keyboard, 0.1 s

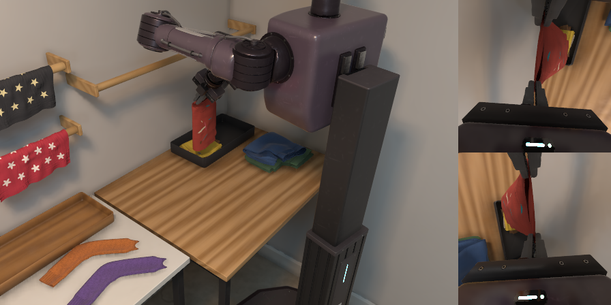R -23 699 1526, -51 80 30, -66 -59 47, 4. L -95 700 1429, -43 80 42, 66 60 -46, 3. Base. Camera 1822, 1 54 84, 100 -3 0

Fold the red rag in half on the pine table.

R> d9 w12 e1 j1 z2 L> d9 w13 e1 z3
